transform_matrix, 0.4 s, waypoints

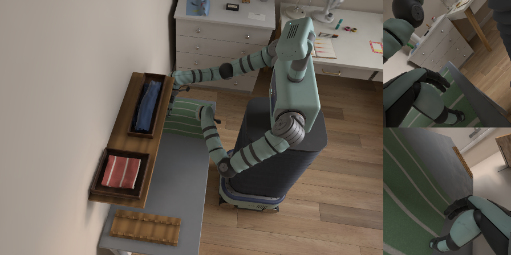R 604 -33 833, 17 0 -99, 12 99 1, 51, tips 13 7 105, 18 71 105, 3 71 105. L 391 -21 836, 0 -3 -100, 4 100 -3, 51, tips 13 -7 104, 18 -71 105, 3 -71 105. Base. Camera 417 903 2111, 3 -55 -83, -99 -11 4
right matrix: -0.979 0.116 0.167 0.604 0.117 0.993 -0.005 -0.033 -0.166 0.015 -0.986 0.833; gripper: 0.051; thumb: 0.013 0.007 0.105; index: 0.018 0.071 0.105; middle: 0.003 0.071 0.105
left matrix: -0.999 0.042 -0.003 0.391 0.042 0.999 -0.029 -0.021 0.002 -0.029 -1.000 0.836; gripper: 0.051; thumb: 0.013 -0.007 0.104; index: 0.018 -0.071 0.105; middle: 0.003 -0.071 0.105
base: 0.000 0.000 0.000

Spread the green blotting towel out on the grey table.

right matrix: -0.986 0.113 0.124 0.608 0.113 0.994 -0.008 -0.036 -0.124 0.007 -0.992 0.813; gripper: 0.052; middle: 0.003 0.072 0.105
left matrix: -0.999 0.047 0.002 0.391 0.047 0.999 -0.027 -0.025 -0.004 -0.027 -1.000 0.815; gripper: 0.052; index: 0.018 -0.072 0.105
